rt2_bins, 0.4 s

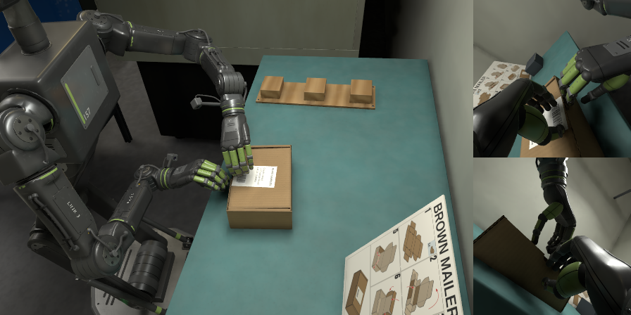R 404 -49 906, 87 -19 -45, 47 4 88, 19, tips 15 30 124, 21 64 126, 4 64 125, -12 64 121, -28 66 109. L 448 -23 945, 18 -21 -96, 0 98 -22, 34, tips 15 -21 125, 21 -70 125, 4 -70 125, -13 -70 122, -27 -73 110. Base. Camera 614 -738 1690, -16 70 -69, 99 12 -11

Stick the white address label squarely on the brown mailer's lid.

0 128 128 128 128 128 128 203 128 128 128 128 128 128 128 128 128 128 128 128 128 128 128 128 126 128 128 128 128 202 128 125 127 128 128 128 128 128 128 128 128 128 128 128 128 128 128 128
